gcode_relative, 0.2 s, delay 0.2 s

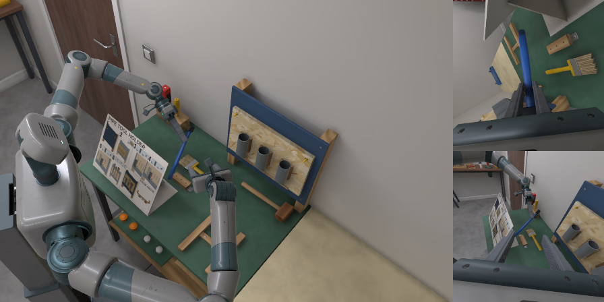R 538 14 1286, 0 82 -57, 100 0 0, 70. L 560 353 1058, 32 -75 -58, -2 61 -80, 22. Base. Camera 287 -787 2423, 25 58 -78, 94 -33 6

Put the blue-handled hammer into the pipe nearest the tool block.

T2 G91 G1 X-1.5 Y-34.3 Z17.4 A2.4 B-8.2 C-8.7 S0.4
